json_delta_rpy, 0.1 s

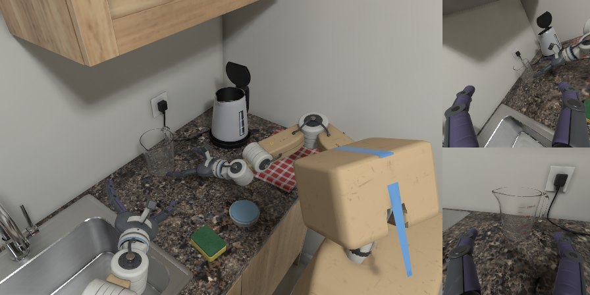R 645 -166 95, 96 9 -25, 9 -100 1, 126, tips 0 -77 145, 0 76 145. L 501 115 258, 69 -70 -17, -68 -55 -49, 126, tips 0 81 142, 0 -81 143. Camera 13 416 829, 49 -61 -62, -79 -61 -1

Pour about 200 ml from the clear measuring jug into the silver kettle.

{}
